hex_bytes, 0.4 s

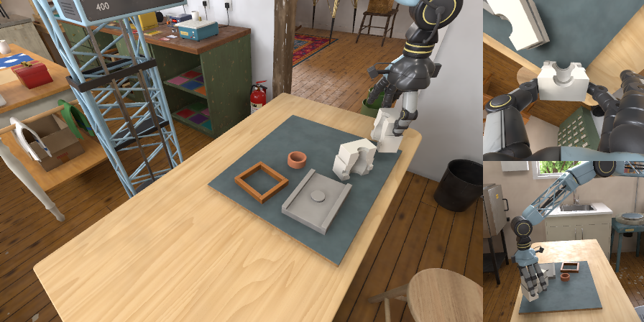R 407 402 624, 1 100 0, 11 0 99, 75, tips 0 -51 176, 30 108 169, 0 47 178, -30 109 170. Base. Camera 550, -4 65 76, 100 6 0

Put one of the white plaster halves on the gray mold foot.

8038017E08008008009A68007E87FF8007A483A80081C80D8007C4825800800800
